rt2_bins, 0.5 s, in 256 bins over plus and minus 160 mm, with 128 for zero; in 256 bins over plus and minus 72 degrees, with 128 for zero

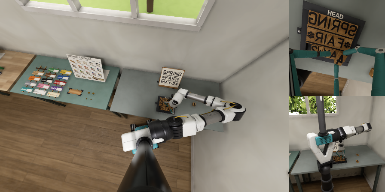R 230 -368 51, -1 -1 -100, -62 -78 2, 43, tips 0 -26 171, 25 13 172, -26 13 172. Base. Camera 29 -26 1122, 36 -8 -93, -24 -97 -1

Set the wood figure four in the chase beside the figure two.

0 149 201 117 128 128 147 214 128 128 128 128 128 128 128 128 128 128 128 128
